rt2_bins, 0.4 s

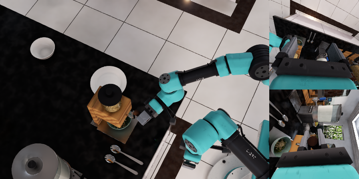R 724 72 285, 50 83 -24, 5 25 97, 23. L 493 195 490, 0 0 -100, 0 100 0, 94. Camera 554 505 1648, 16 -38 -91, -95 -32 -4

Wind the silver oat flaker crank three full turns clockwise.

0 126 125 129 128 128 128 135 128 128 128 128 128 128 0
